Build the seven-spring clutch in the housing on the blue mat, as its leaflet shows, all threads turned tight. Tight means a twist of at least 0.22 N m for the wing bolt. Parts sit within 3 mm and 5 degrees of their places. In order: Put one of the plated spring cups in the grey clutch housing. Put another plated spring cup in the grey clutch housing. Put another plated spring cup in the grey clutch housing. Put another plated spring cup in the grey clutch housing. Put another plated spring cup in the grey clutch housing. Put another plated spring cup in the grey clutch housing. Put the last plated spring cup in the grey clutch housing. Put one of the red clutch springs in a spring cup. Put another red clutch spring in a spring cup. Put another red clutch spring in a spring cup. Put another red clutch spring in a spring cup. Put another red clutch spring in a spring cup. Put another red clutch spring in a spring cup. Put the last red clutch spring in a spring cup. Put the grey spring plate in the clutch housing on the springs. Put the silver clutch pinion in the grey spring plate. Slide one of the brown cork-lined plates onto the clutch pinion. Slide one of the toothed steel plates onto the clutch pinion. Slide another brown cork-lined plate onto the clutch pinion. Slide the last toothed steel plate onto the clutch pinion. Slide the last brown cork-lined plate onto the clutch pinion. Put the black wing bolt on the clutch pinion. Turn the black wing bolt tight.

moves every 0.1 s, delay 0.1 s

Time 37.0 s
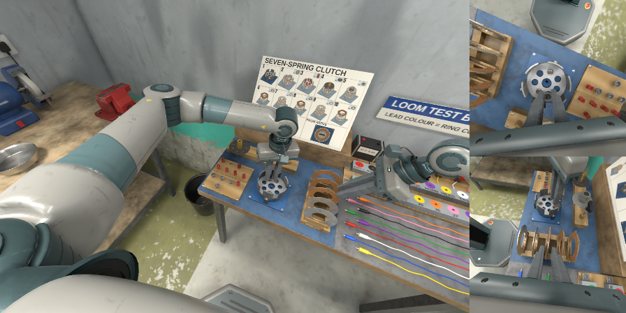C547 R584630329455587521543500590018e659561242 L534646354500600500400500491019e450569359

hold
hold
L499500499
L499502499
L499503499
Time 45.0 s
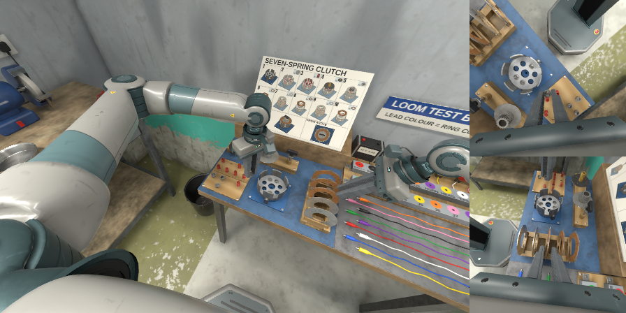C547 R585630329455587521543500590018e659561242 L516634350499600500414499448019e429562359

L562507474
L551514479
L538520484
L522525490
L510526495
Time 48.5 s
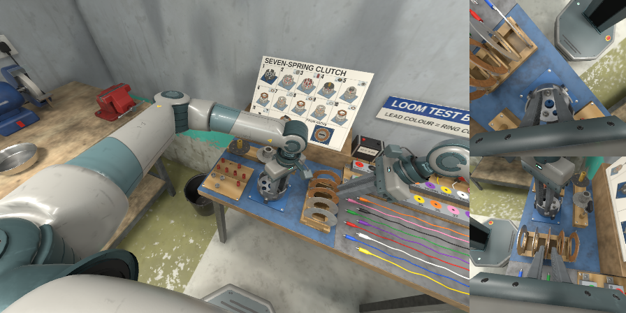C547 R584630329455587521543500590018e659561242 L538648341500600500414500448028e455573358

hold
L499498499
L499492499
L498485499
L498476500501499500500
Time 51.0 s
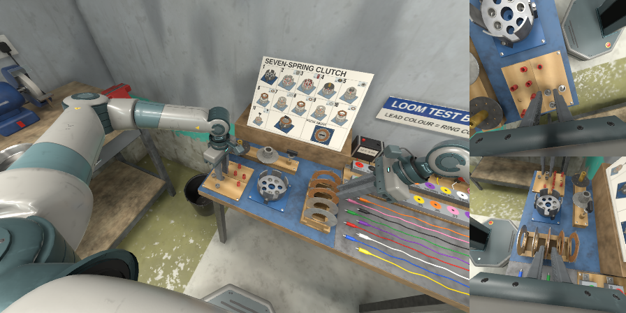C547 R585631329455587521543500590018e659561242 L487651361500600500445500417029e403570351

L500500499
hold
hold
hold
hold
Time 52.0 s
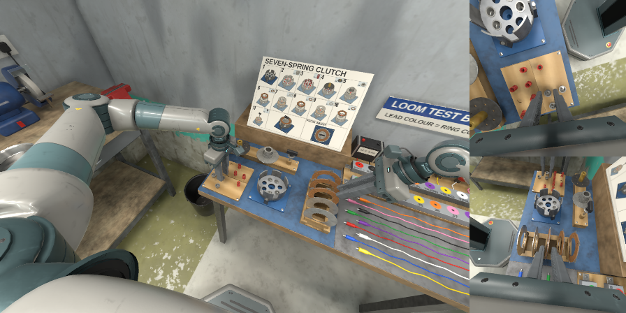C547 R585631329455587521543500590018e659561242 L487652361500600500445500417029e404571351

L501510499
L500511498
L500508498
hold
hold
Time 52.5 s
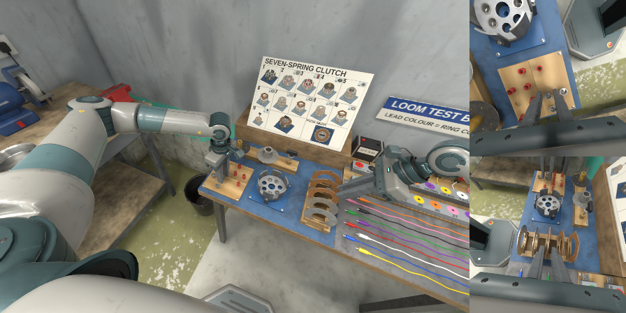C547 R584631329455587521543500590018e659561242 L487655361500600500445500417029e404572351

L500500500500500500481
hold
hold
hold
L499498499
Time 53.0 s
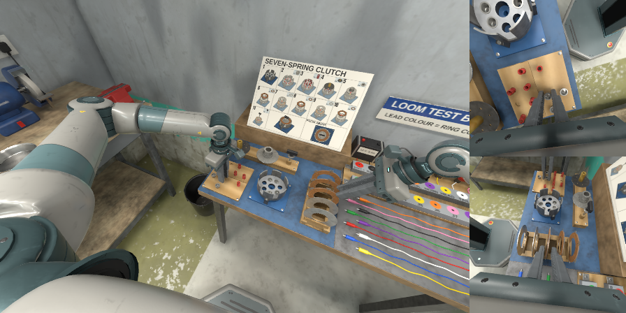C547 R585631329455587521543500590018e659561242 L488656361500600500445500417019e405573351

L499492499
L499484499
L501472499
L504462498
L509458497
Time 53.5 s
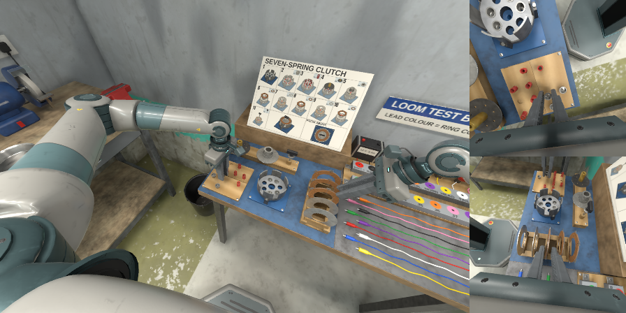C547 R584631329455587521543500590018e659561242 L488651361500600500445500416019e404571351

L516458495
L524464493
L532471491e532485513
L541480489500500500500
L548487487
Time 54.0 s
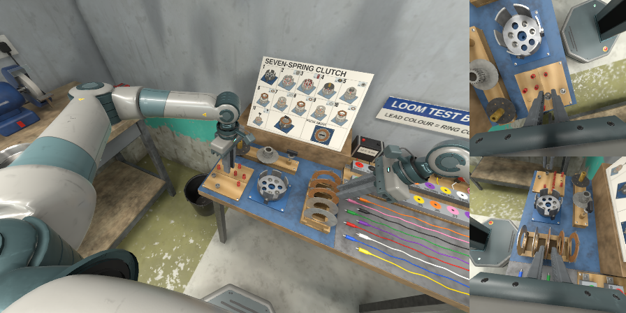C547 R585631329455587521543500590018e659561242 L495637359500600500445500417019e409565354

L557493485
L563497484
L564502483
L560507484
L549514487
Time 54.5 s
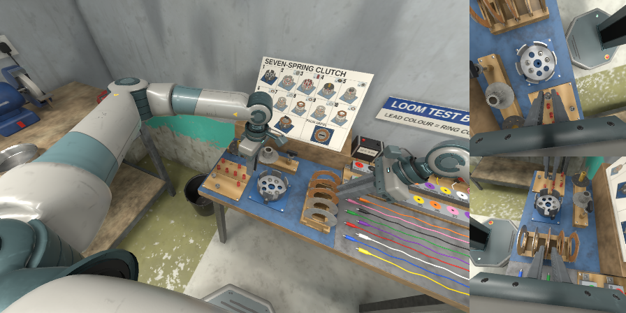C547 R584631329455587521543500590018e659561242 L517635354499600500445499416019e430564359

L536520490
L521525494
L510526496
L503521499
L500515499
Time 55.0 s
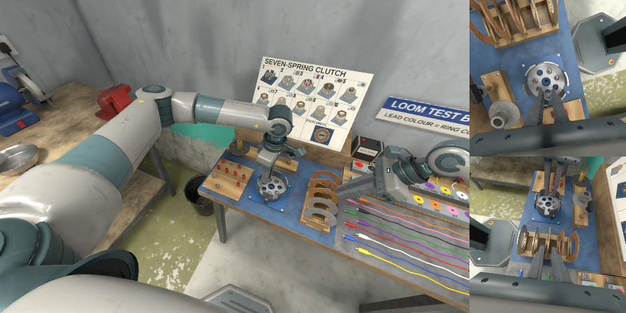C547 R584631329455587521543500590018e659561242 L529643351499600500445499416019e444569359

hold
hold
hold
hold
hold
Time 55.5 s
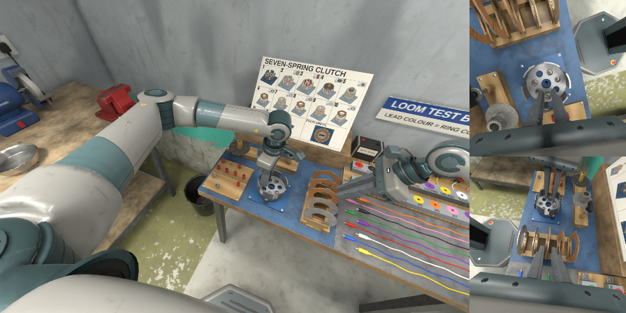C547 R584631329455587521543500590018e659561242 L529647351500600500445500416019e445572359

L499499500
hold
L499500500
L499501500
L499502500
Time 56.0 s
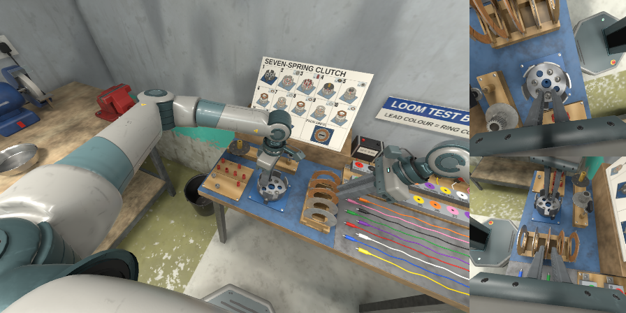C547 R584631329455587521543500590018e659561242 L529647351500600500445500416019e445572359

L499503499
L499503499
L499503499
hold
hold
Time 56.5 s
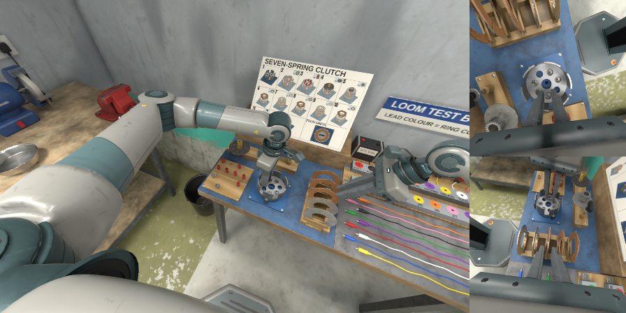C547 R584631329455587521543500590018e659561242 L529648351500600500445500416019e445573359

hold
hold
hold
L498499499
hold
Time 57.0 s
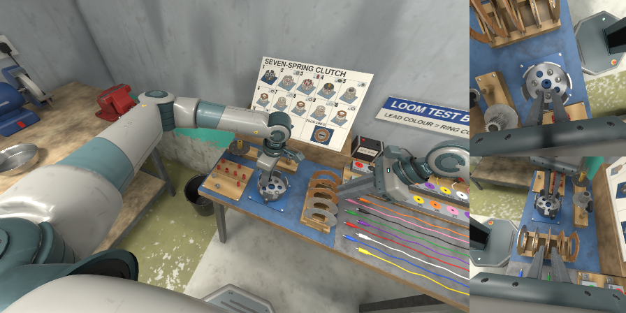C547 R584631329455587521543500590018e659561242 L529648351500600500445500416019e445573359

L498500499
hold
L499500500
hold
hold
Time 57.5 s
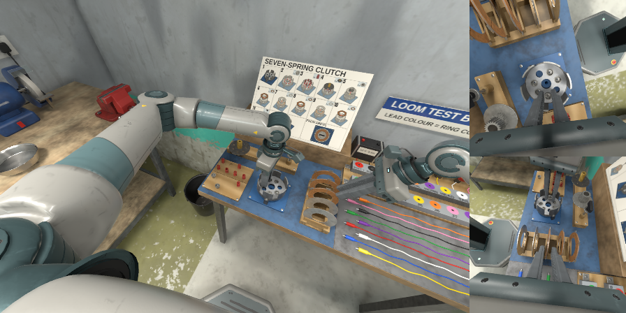C547 R584631329455587521543500590018e659561242 L529648351500600500445500416019e445573359

hold
L499501499
L499502499
L499503499
L499502499500500500510
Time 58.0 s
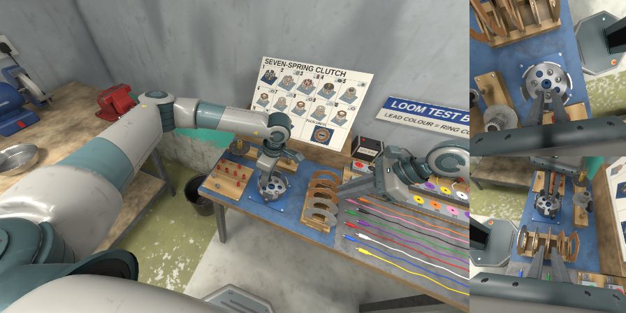C547 R584631329455587521543500590018e659561242 L529649351500600500445500416019e445573359

L499500499500500500506
hold
hold
L499498500
L499492500
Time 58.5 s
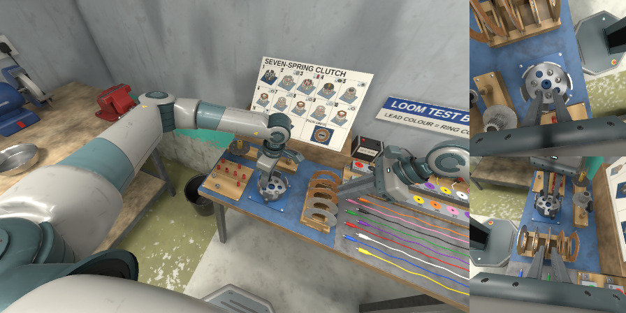C547 R584631329455587521543500590018e659561242 L529649351500600500445500416025e445573359

L498484500
L497475499500499499500
L493469499500497499504
L482469500500494500500
L467474500500492500500
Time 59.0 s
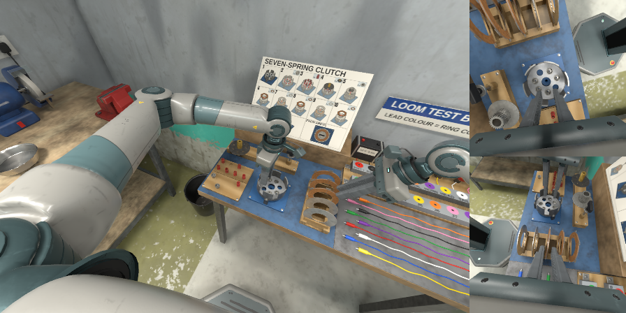C547 R584631329455587521543500590018e659561242 L528642351500600500446500416029e444570359

L450482501500488500500e451486499
L436489501500486500500e438490495
L428494501500484500500
L425498501500483500500
L427501501500484500500
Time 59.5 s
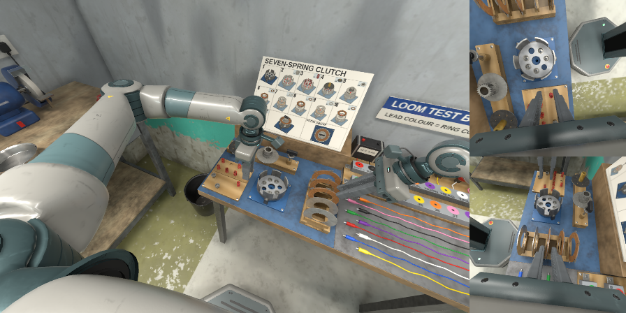C547 R584631329455587521543500590018e659561242 L509636352500600500461500408029e426565359

L432505501499485501500
L442511501499486501500
L452518501500488501500
L465527500500489501500
L475534499500491500500
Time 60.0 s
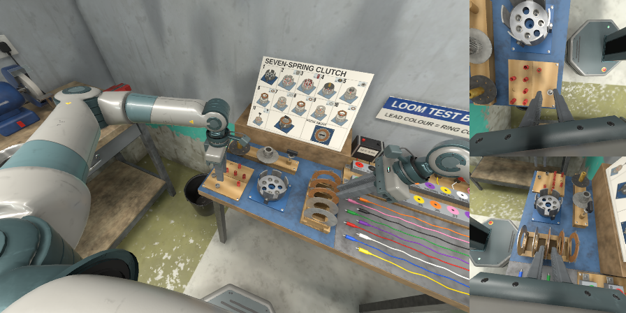C547 R585631329455587521543500590018e659561242 L486640353500600500479500402029e402566351

L486534499500493500500
L492530499
L497519499
L499510499
hold
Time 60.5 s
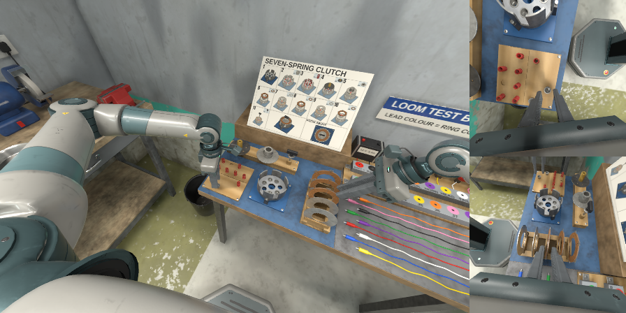C547 R585631329455587521543500590018e659561242 L481651353500600500486500401029e396572348

hold
hold
hold
L500503499
L500507499
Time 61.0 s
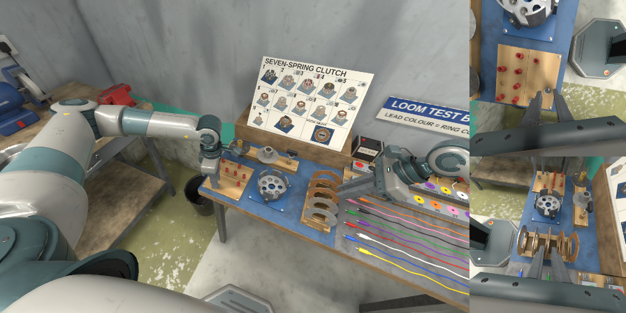C547 R585631329455587521543500590018e659561242 L481652353500600500487500401029e397572348

L501511498e504503501
L501511498
L500508499
hold
hold
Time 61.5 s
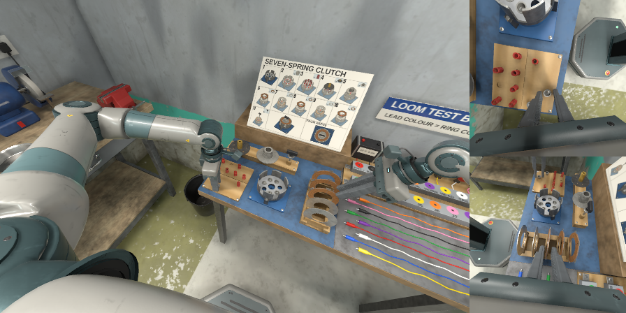C547 R585631329455587521543500590018e659562242 L481656352500600500486500401029e397574348

L500500499500499500480
hold
hold
L500499499500500500500
L499498499
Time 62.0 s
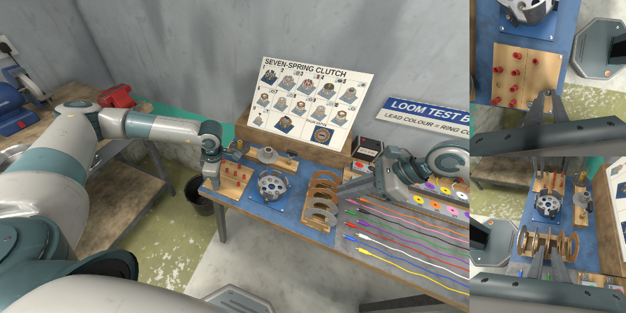C547 R585631329455587521543500590018e659562242 L481656352500600500487500401019e397574348

L499492499
L500484499
L501471499
L504461499
L510457498
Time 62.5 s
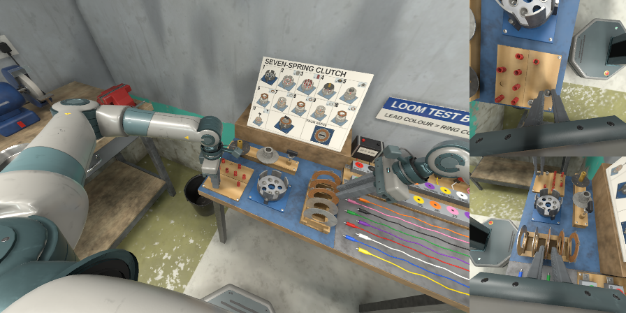C547 R585631329455587521543500590018e659562242 L481651352500600500487500401019e397572348

L518457498
L529463496
L538471496
L549480494e550494520
L558488494e560497520
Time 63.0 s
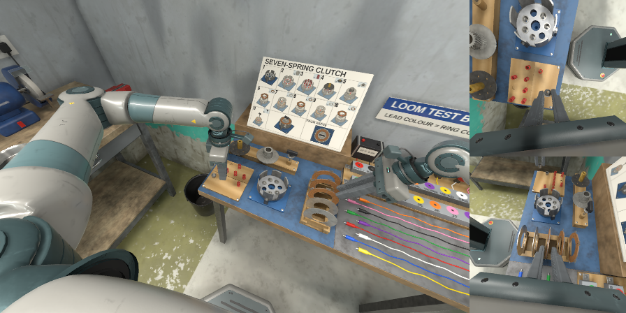C547 R585631329455587521543500590018e659562243 L490637352500600500487500401019e404566352

L565494493e568499519
L570497492
L572499492
L573499492
L572501492
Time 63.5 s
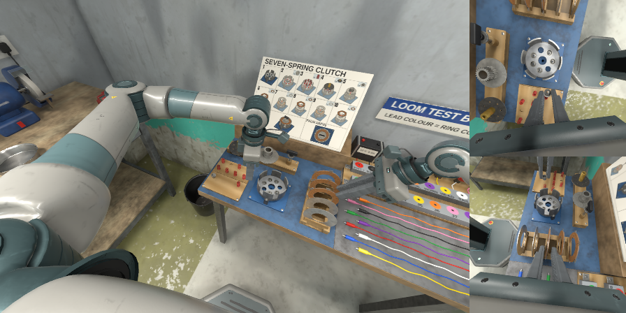C547 R584631329455587521543500590018e659562242 L515635349499600499487499401019e428566359

L569505492
L559512493
L546519494
L529525496
L515528498
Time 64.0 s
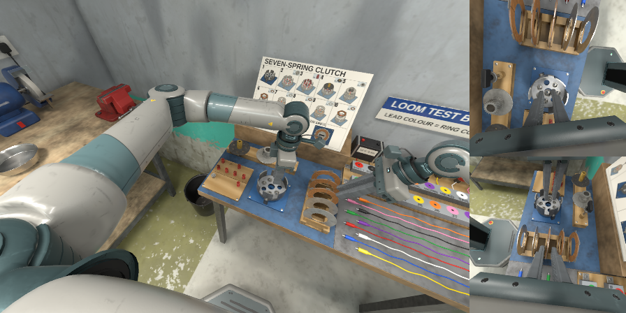C547 R584631329455587521543500590018e658561242 L539639347499600499487499401019e453568359

L505523499
L501517499
L499509499
hold
hold
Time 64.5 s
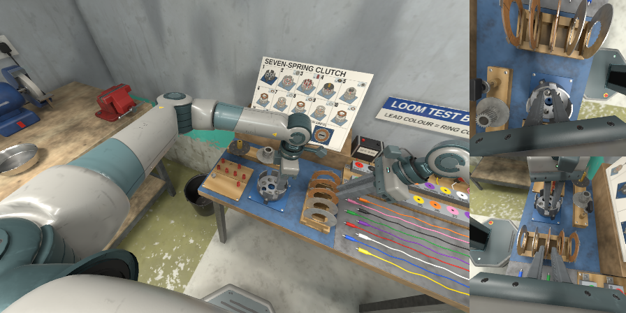C547 R584631329455587521543500590018e659561242 L542646346500600500487500401019e457574358

hold
hold
L499499500
hold
hold
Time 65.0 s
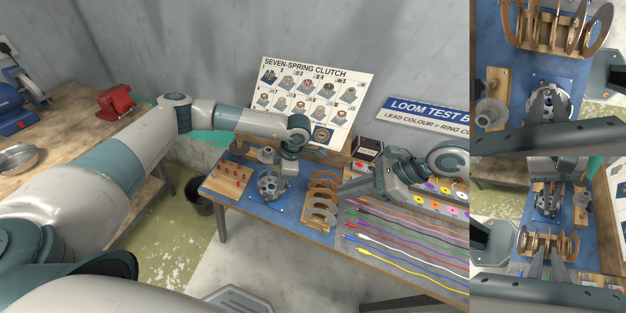C547 R584631329455587521543500590018e659562242 L542647346500600500487500401019e457574358

L499500500
L499501500
L499503500
L499504499
hold
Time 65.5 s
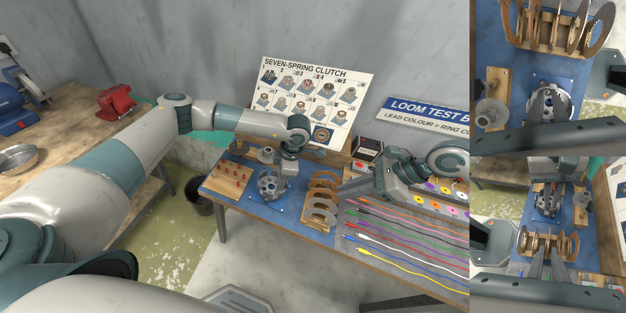C547 R584631329455587521543500590018e659562242 L542647347500600500487500401019e457574358

L499502499
hold
hold
L499500499
L499498499
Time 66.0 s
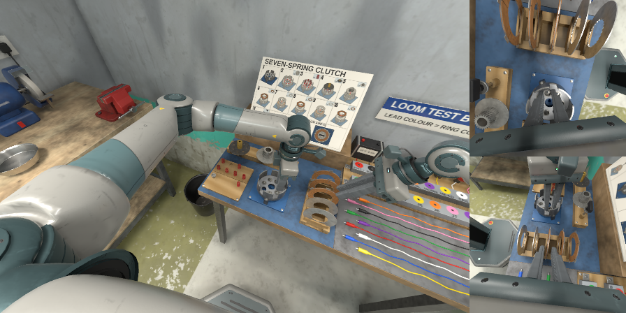C547 R584631329455587521543500590018e659562243 L542648347500600500487500401019e457574358

hold
hold
hold
L498499499
L498501499
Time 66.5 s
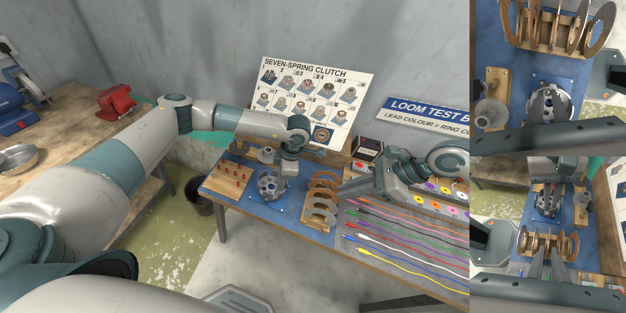C547 R584631329455587521543500590018e659561242 L542647346500600500487500401019e457574358

L498502499
hold
L499501500
hold
hold
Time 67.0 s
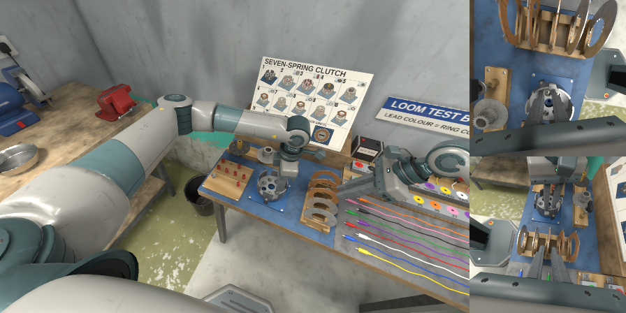C547 R584631329455587521543500590018e659561242 L541648346500600500487500401019e457575358

hold
L499501499
L499502499
hold
L499501500500500500510
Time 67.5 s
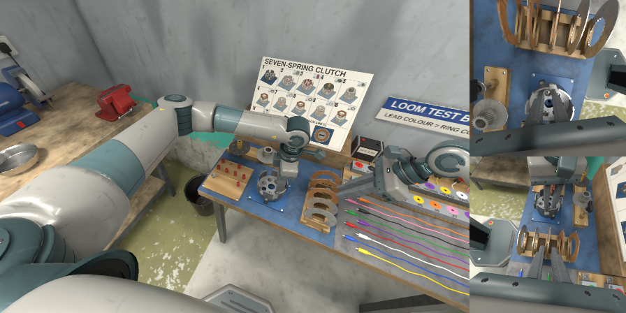C547 R584631329455587521543500590018e659562242 L542649346500600500487500401019e457575358

L499500500500500500506
hold
hold
L499498499
L499492499
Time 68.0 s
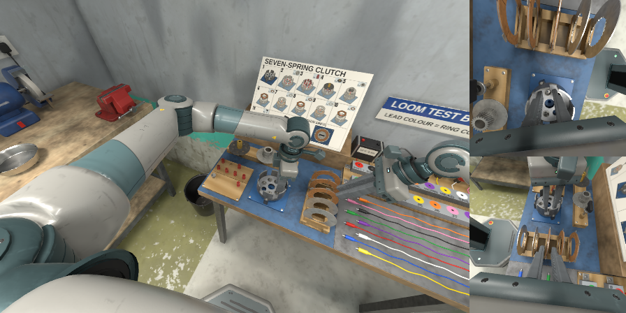C547 R584631329455587521543500590018e659561242 L542649347500600500487500401025e457575358

L498483499
L497473500500499500500
L492467501500498500504
L478469506500495500500
L463474510500493500500
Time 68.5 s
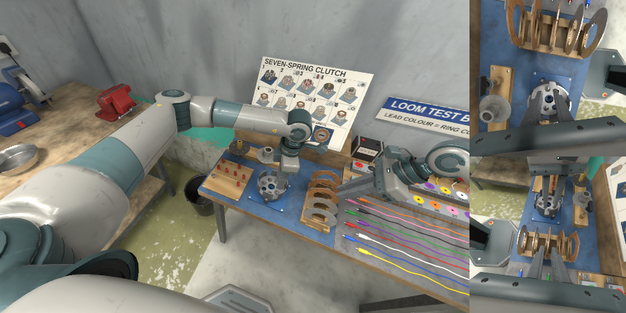C547 R584631329455587521543500590018e659562242 L541642347500600500488500401029e457572358

L446483515500490500500
L434490519500488500500e434490502
L428495521500487500500
L425498521500487500500
L425499521500487500500
